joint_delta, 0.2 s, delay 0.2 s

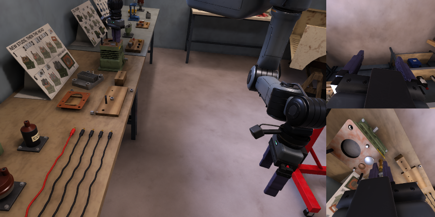R joints 13 115 -96 105 -8 9 -107, 41 -658 203, 0 -1 -100, -22 97 -1, 16. L joints -3 -2 31 113 19 -105 70, 361 441 193, 12 -4 -99, 87 48 9, 94. Torso joints 626. Base. Camera 880 488 673, -63 -54 -57, -69 72 8

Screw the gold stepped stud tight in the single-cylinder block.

R494500503500504500447484 L500500500501500499500500 B500500500
